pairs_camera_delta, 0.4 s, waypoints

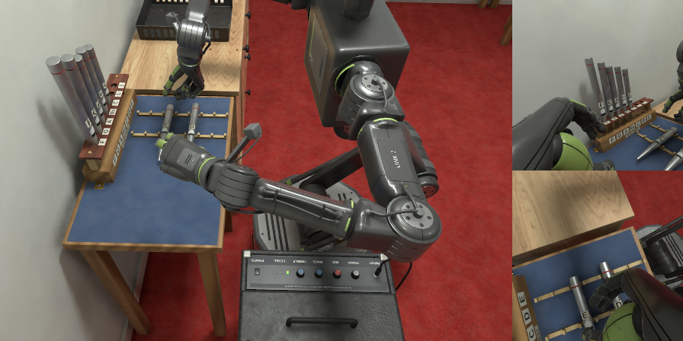R -238 -220 1167, -67 61 42, 53 -1 85, 29, tips 15 25 125, 23 68 125, 6 69 125, -9 40 66, -21 39 60. L -156 -39 872, -22 0 98, 85 49 19, 36, tips 15 -21 124, 24 -73 125, 6 -72 126, -10 -40 66, -21 -39 59. Base. Camera 1717, 1 -62 -79

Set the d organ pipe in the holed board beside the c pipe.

R: position x=+48 y=+17 z=+20 rotation rx=-14.2 ry=+20.1 rz=+2.5 grip=+1 thumb thumb_x=+0 thumb_y=+0 thumb_z=+0 index index_x=+0 index_y=+0 index_z=+0 middle middle_x=+0 middle_y=+0 middle_z=+0 ring ring_x=+0 ring_y=+0 ring_z=+0 little little_x=+0 little_y=+0 little_z=+0 | L: position x=+0 y=+0 z=+0 thumb thumb_x=+0 thumb_y=+0 thumb_z=+0 ring ring_x=+0 ring_y=+0 ring_z=+0 little little_x=+0 little_y=-1 little_z=-1 | base forward=+0 left=+0 turn_left=+0.0
